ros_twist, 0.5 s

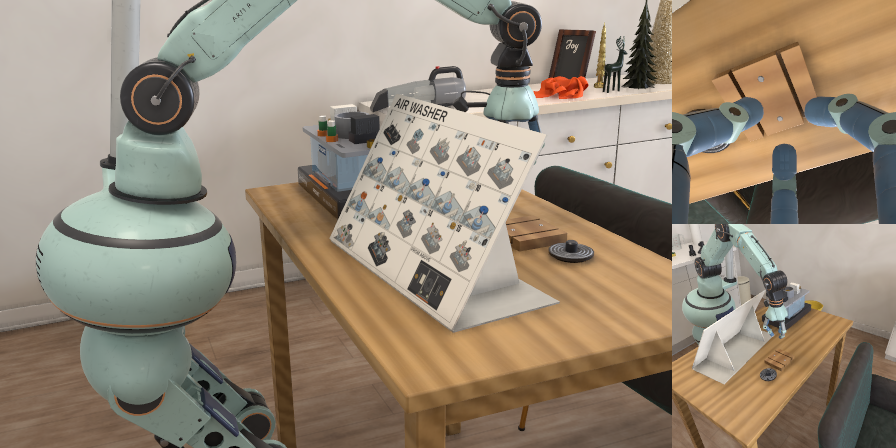R 563 -121 136, 0 2 -100, 77 63 1, 33, tips 0 -24 147, 21 12 146, -21 12 147. Base. Camera -118 -1255 496, 28 90 -34, 95 -31 -4

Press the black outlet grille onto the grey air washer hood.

twist: {linear: {x: 0.074, y: -0.199, z: -0.078}, angular: {x: -0.03, y: 0.01, z: 0.00}}
gripper: {position: 0.033}
thumb: {thumb_x: 0.000, thumb_y: 0.000, thumb_z: 0.000}
index: {index_x: 0.000, index_y: 0.000, index_z: 0.000}
middle: {middle_x: 0.000, middle_y: 0.000, middle_z: 0.000}
cmd_vel: {linear: {x: 0.000, y: 0.000}, angular: {z: 0.000}}
